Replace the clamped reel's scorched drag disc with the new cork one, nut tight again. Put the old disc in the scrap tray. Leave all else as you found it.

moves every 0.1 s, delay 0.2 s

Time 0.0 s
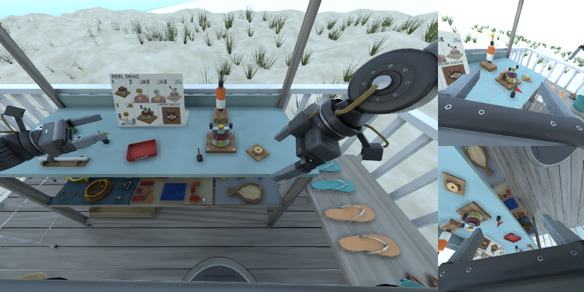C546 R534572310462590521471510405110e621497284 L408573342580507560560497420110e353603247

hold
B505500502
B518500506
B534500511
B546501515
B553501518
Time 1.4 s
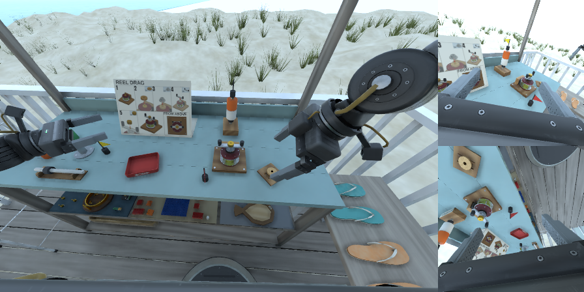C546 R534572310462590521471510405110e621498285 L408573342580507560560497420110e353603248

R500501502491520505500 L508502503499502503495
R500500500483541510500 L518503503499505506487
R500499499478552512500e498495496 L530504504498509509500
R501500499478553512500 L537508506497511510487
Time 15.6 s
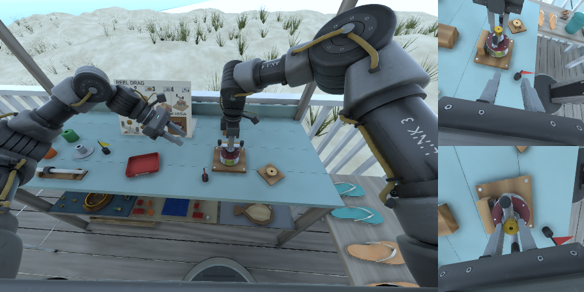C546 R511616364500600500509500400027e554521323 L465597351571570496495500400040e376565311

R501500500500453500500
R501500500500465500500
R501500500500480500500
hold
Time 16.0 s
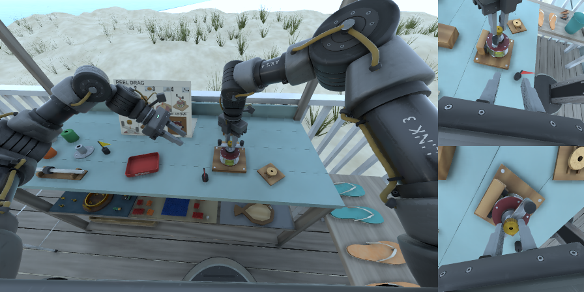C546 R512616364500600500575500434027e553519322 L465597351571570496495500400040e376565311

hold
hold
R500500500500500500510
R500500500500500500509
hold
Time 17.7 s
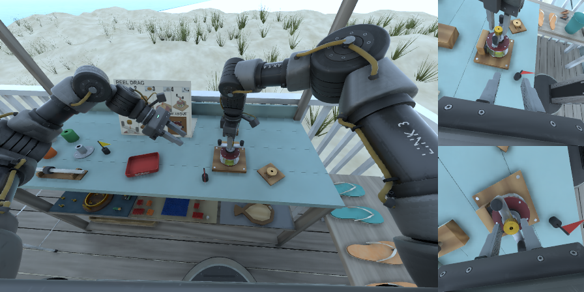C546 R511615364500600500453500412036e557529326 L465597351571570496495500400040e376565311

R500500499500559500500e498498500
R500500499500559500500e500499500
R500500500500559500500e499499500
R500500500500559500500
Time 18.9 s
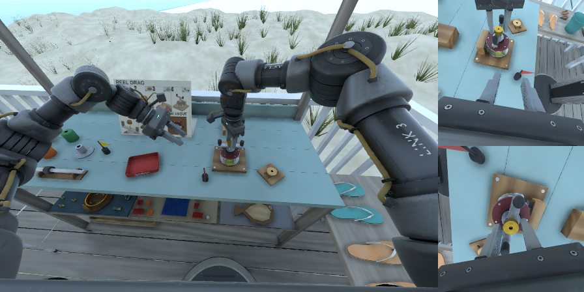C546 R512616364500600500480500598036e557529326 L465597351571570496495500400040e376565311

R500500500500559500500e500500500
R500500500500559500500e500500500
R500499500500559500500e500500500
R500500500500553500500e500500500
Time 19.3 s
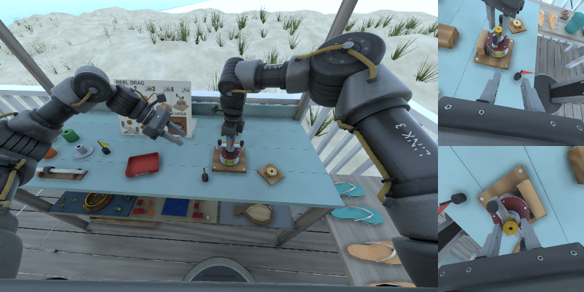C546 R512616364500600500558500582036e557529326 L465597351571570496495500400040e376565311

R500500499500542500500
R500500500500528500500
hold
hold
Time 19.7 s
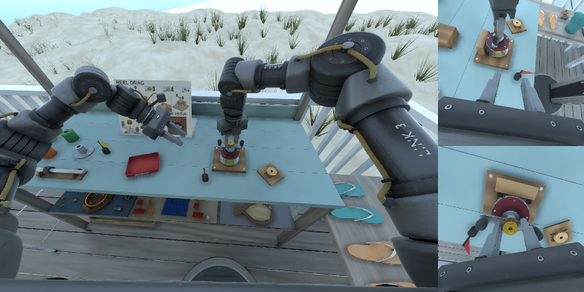C546 R512616364500600500594500533036e557529326 L465597351571570496495500400040e376565311

R500500500500500500500
R500499500500500500478
hold
hold
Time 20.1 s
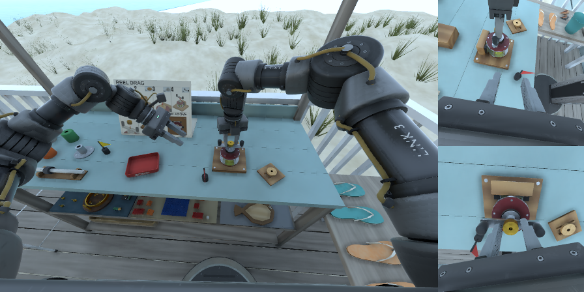C546 R512616364500600500598500522036e558530327 L465597351571570496495500400040e376565311

hold
hold
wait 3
R501500500500477500500e498491497
R501500500500455500500
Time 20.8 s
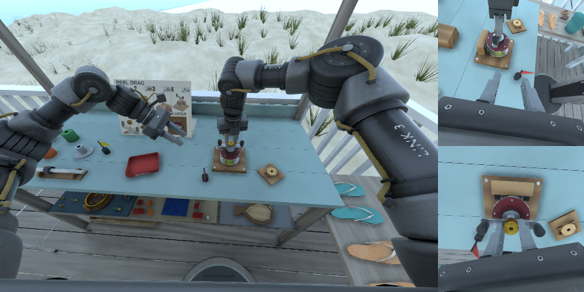C546 R511616364500600500598500522026e558530327 L465597351571570496495500400040e376565311

R501500500500442500500
R501500500500440500500
R501500500500441500500e494485494
R501500500500440500500
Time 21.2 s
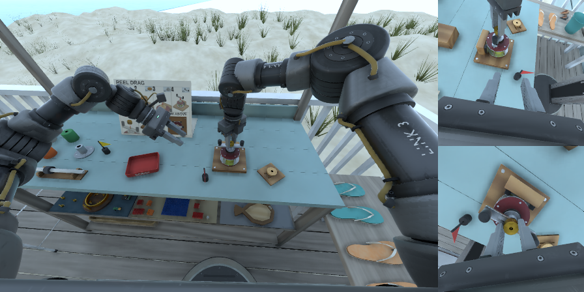C546 R512616364500600500569500572026e557526325 L465597351571570496495500400040e376565311

R501500500500441500500
R501500500500441500500e497493497
R501500500500441500500e499498499
R501500500500440500500e501500500
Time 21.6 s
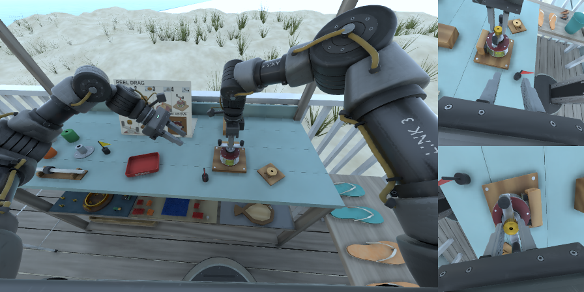C546 R511616364500600500484500599026e554521323 L465597351571570496495500400040e376565311

R501500501500440500500e500500500
R501500501500441500500e500500500
R501500501500441500500e501501500
R501500501500440500500e501501500
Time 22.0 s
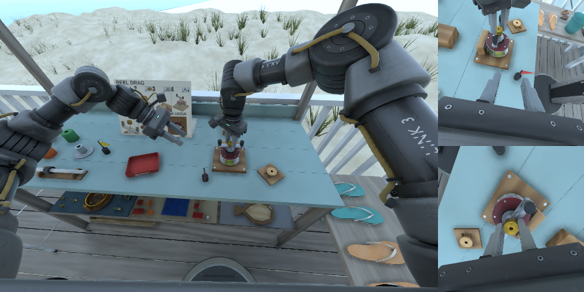C546 R511616364500600500423500564026e554521323 L465597351571570497495500400040e376565311

R501500501500441500500e501500500
R501500501500441500500e500499500
R501500501500441501500e500497499
R501500501500441501500e500498499
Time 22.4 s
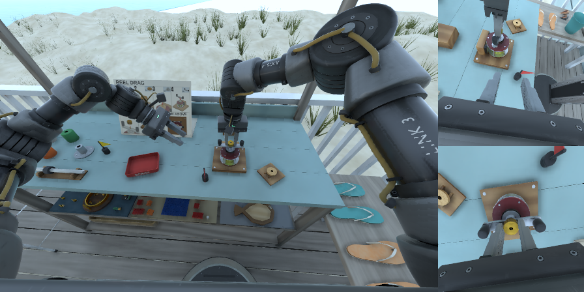C546 R511615364500600500401500487026e554521323 L465597351571570497495500400040e376565311

R500500501500441500500e500501500
R500500501500441500500e500502501
R500500501500440500500e500502501
R500500501500441501500
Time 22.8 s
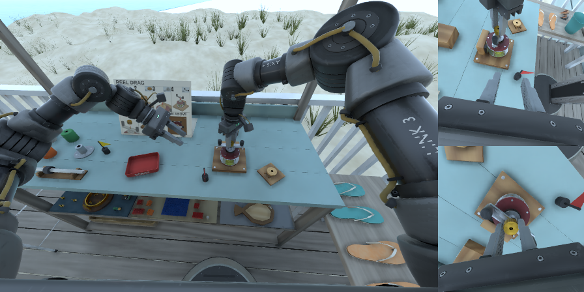C546 R512615364500600500450500413026e553520323 L465597351571570496495500400040e376565311

R500500501500441501500e500499500
R500500500500441500500e501501501
R500500500500441500500
R500500500500443500500
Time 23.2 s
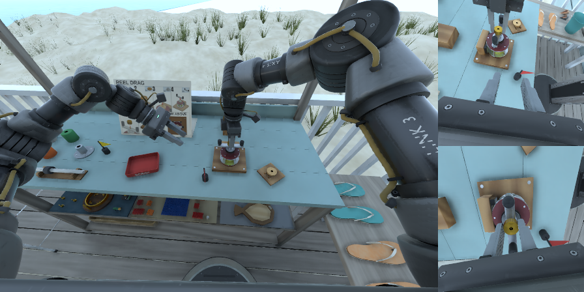C546 R512616364500600500529500404026e554520323 L465597351571570496495500400040e376565311

R500500500500452500500
R500500500500464500500
R500500500500481500500
R500500500500493500500
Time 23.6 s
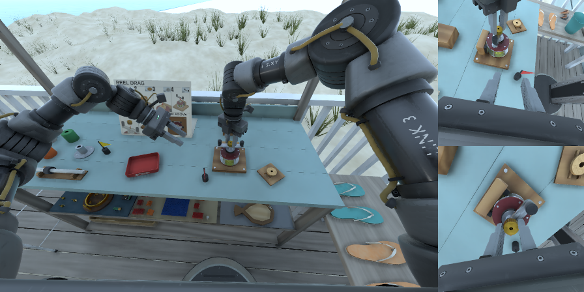C546 R512616364500600500582500443026e552517321 L465597351571570496495500400040e376566311

hold
hold
R500500500500500500510
hold
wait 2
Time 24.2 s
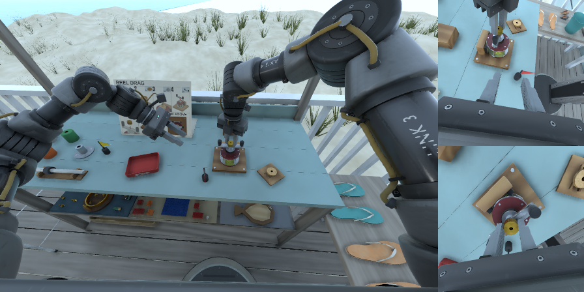C546 R512616364500600500586500448026e551517321 L465597351571570496495500400040e376566311

R500500500500504500500
R500500500500523500500
R500500500500544500500
R500500500500556500500
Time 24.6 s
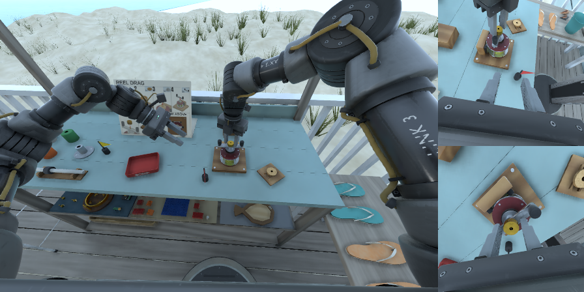C546 R511616364500600500585500447036e551517321 L465597351571570496495500400040e376565311

R501500500500559500500
R501501500500559500500
R500500500500559500500
R500500500500559500500
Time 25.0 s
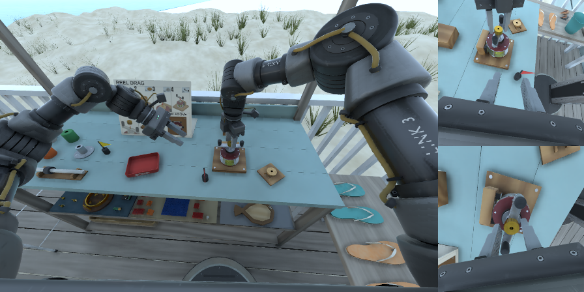C546 R511616364500600500532500405036e554521323 L465597351571570496495500400040e376565311

R500500499500558499500
R500500499500559499500
R500500500500559500500e501507502
R500500500500559500500e501504501
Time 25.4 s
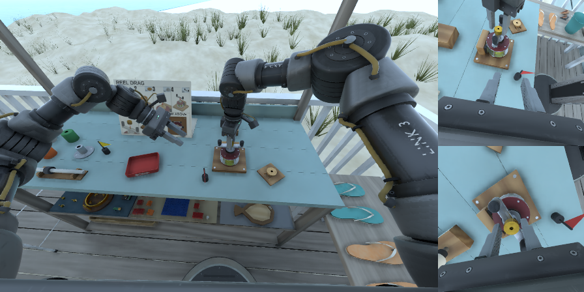C546 R512616364500600500444500417036e557528326 L465597351571570496495500400040e376565311

R500500500500559500500e500500500
R500500500500559500500e499498500
R500500500500559500500e499499500
R500500500500559500500e500500500
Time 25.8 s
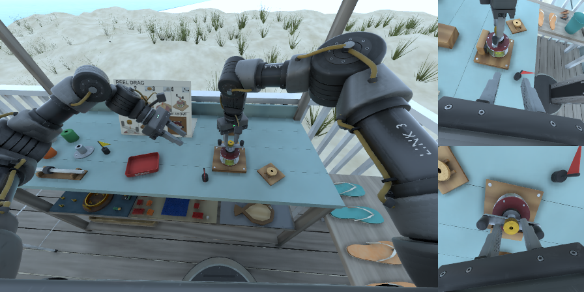C546 R511615364500600500403500474036e557529326 L465597351571570496495500400040e376565311

R500500500500559500500e500500500
R500500500500559500500e500501500
R500500500500559500500e499500500
R500500500500559500500e499499500
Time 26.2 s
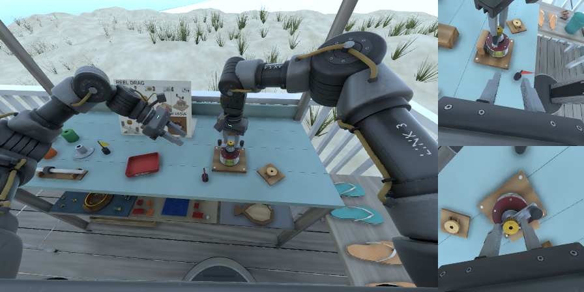C546 R512616364500600500415500553036e557529326 L465597351571570496495500400040e376565311

R500499500500559500500e499499500
R500500499500559500500e499500500
R500500499500559500500e500503501
R500500500500559500500e500500500
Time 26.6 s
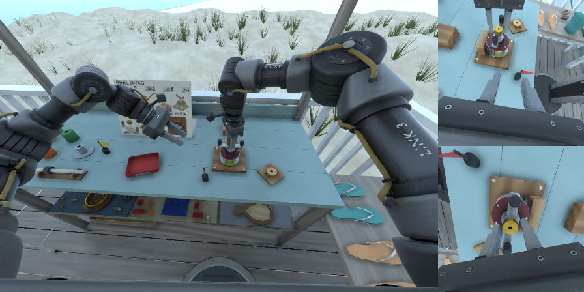C546 R511615364500600500490500600036e557529326 L465597351571570496495500400040e376565311

R501500500499559500500e498499500
R501500500499559500500e499499500
R500500500500557500500e500500500
R500500500500548500500
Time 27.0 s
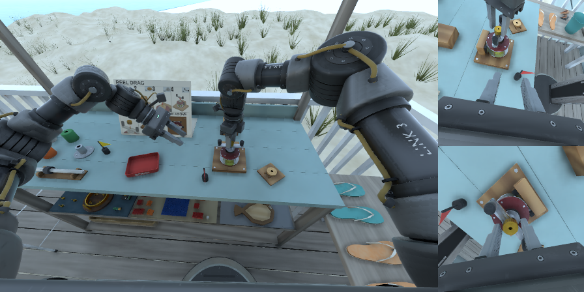C546 R512615364500600499566500575036e557529326 L465597351571570496495500400040e376565311

R500500500500535500500
R500500500500520500500
hold
hold
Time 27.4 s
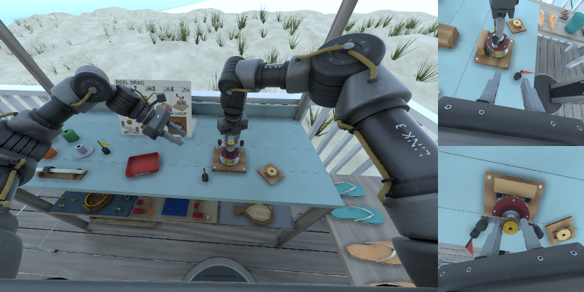C546 R512615364500600500596500528036e558530327 L465597351571570496495500400040e376565311

R500499500500500500478
hold
hold
hold
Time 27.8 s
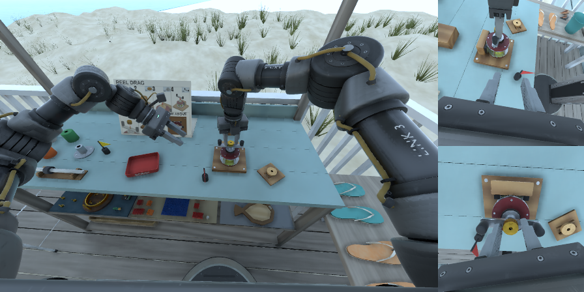C546 R512615364500600500598500521036e558530327 L465597351571570496495500400040e376565311

hold
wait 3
R501500500500477500500
R501500500500454500500e496488496
R501500500500441500500
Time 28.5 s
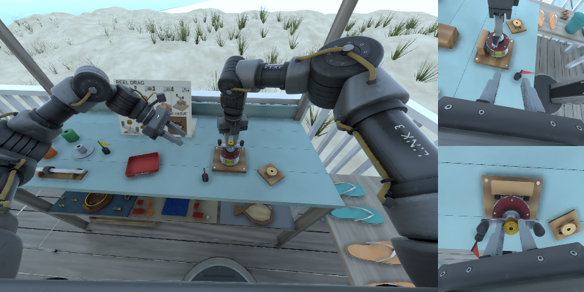C546 R511615364500600500598500521027e558530327 L465597351571570496495500400040e376565311

R501500500500441500500
R501500500500440500500e494486495
R501500500500440500500
R501500500500440500500
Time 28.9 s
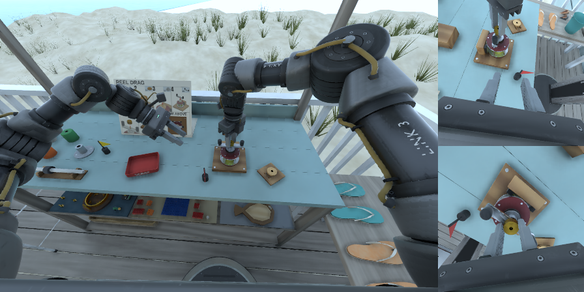C546 R511615364500600500553500585027e556524325 L465597351571570496495500400040e376565311

R501500500500441500500
R501500500500441500500e498495498
R501500500500441500500e500500500
R501500501500440500500e501500500
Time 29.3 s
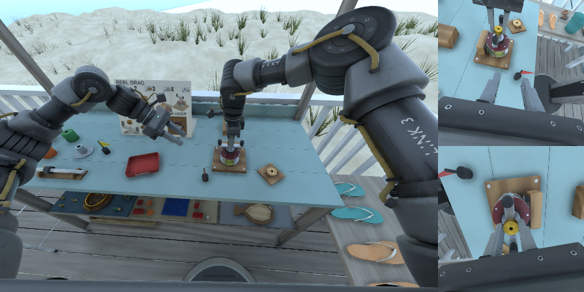C546 R511615364500600500484500599027e554521323 L465597351571570496495500400040e376565311

R501500501500440500500e501501500
R501500501500441500500
R501500501500441500500e500498499
R501500501500441500500e501500500
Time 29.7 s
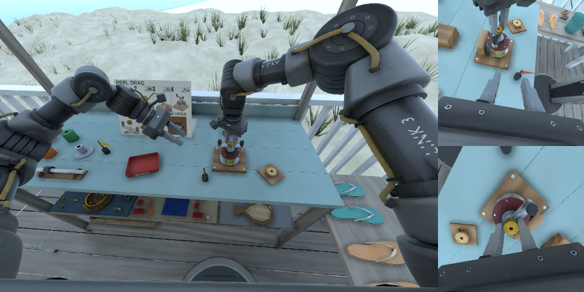C546 R511615364500600500417500555027e554521323 L465597351571570497495500400040e376565311

R501500501500442501500e502501501
R501500501500441501500e500499500
R501500501500441500500e499500500
R500500501500441500500e501501500
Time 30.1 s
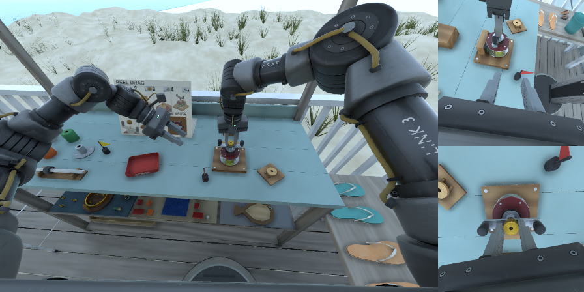C546 R512615364500600500405500468027e554520323 L465597351571570497495500400040e376565311

R500500501500441501500e501500500
R500500501500441501500e500500500
R500500501500440500500e500500500
R500500501500440500500e500500500
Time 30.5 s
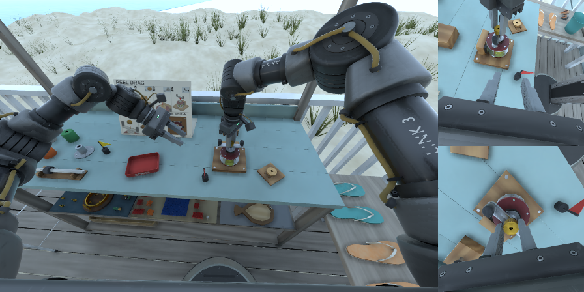C546 R512615364500600500459500409027e554520323 L465597351571570497495500400040e376565311

R500500500500441500500e500498499
R500500500500441500500e499498499
R500500500500443500500
R500500500500452500500
